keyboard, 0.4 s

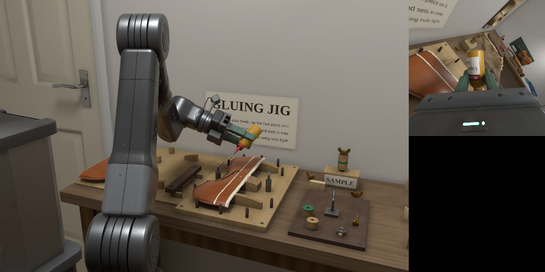R 126 375 1083, 90 35 -25, 12 -76 -64, 34. Base. Camera 507, 0 31 95, 100 1 0

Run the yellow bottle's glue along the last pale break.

> a38 f6 w46 k38 q15 j8 x5
